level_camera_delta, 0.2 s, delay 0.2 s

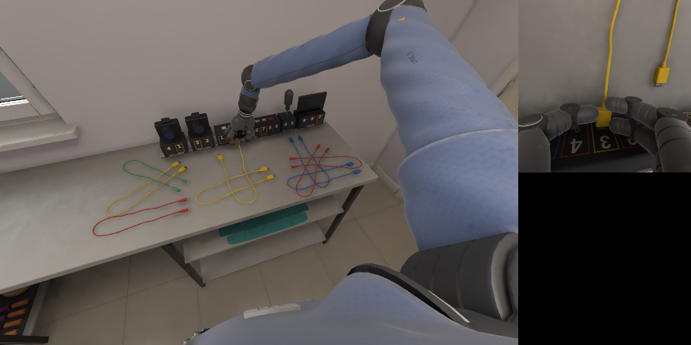R -109 669 787, -26 96 9, -92 -21 -34, 10, tips 0 -19 159, 15 9 161, -15 17 160. Base. Head -19 49. Camera 709, 0 76 66, 100 0 0

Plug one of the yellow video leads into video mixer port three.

R497499509500500500490t500523485i500480487m500481490 B500500500
